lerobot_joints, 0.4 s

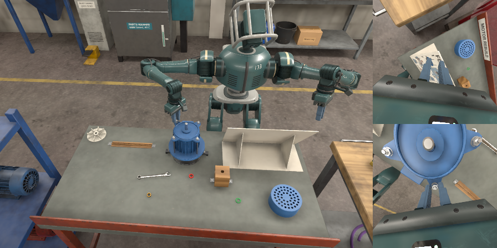R joints 108 84 -97 123 -82 98 -12, 343 -360 966, 0 0 -100, 79 -61 0, 19. L joints 98 65 -65 115 93 -111 -80, 416 311 1087, 26 6 -96, 76 -63 17, 19. Torso joints 339. Base. Camera 1276 -222 1839, -72 -6 -69, -8 100 -1
{"right_j1.pos": 108.4, "right_j2.pos": 83.6, "right_j3.pos": -97.1, "right_j4.pos": 122.9, "right_j5.pos": -82.2, "right_j6.pos": 98.3, "right_j7.pos": -12.3, "right_grip.pos": 17, "left_j1.pos": 98.3, "left_j2.pos": 65.0, "left_j3.pos": -65.0, "left_j4.pos": 114.7, "left_j5.pos": 92.6, "left_j6.pos": -110.9, "left_j7.pos": -80.0, "left_grip.pos": 17, "t1.pos": 338.7, "forward.pos": 0.0, "left.pos": 0.0, "turn_left.pos": 0.0}

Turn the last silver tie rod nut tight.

{"right_j1.pos": 105.0, "right_j2.pos": 83.6, "right_j3.pos": -93.7, "right_j4.pos": 123.0, "right_j5.pos": -82.5, "right_j6.pos": 98.5, "right_j7.pos": -61.8, "right_grip.pos": 17, "left_j1.pos": 98.3, "left_j2.pos": 65.0, "left_j3.pos": -65.0, "left_j4.pos": 114.7, "left_j5.pos": 92.6, "left_j6.pos": -110.9, "left_j7.pos": -80.0, "left_grip.pos": 17, "t1.pos": 338.7, "forward.pos": -0.1, "left.pos": 0.0, "turn_left.pos": 0.0}
